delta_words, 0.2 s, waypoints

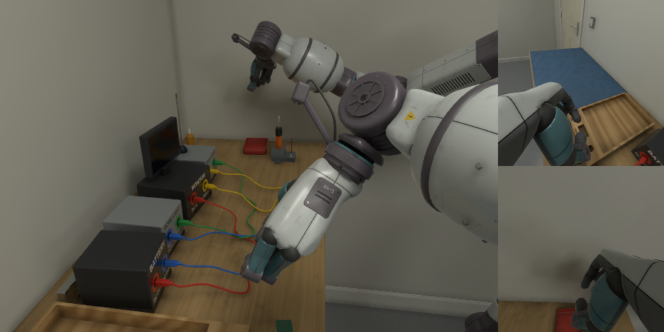R 14 347 1375, -30 92 23, 47 -6 88, 11, tips 24 36 133, 26 80 135, 8 54 92. L 0 344 433, -46 81 36, 35 -21 91, 10, tips 24 -37 134, 26 -80 135, 9 -55 93. Base. Camera 594, -1 43 90, 100 3 0

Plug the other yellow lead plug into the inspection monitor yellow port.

R right 1 up 4 away 4 close 1t500500500i500500500m500500500 L right 0 close 1t500500500i500500500m500500500 B500500500
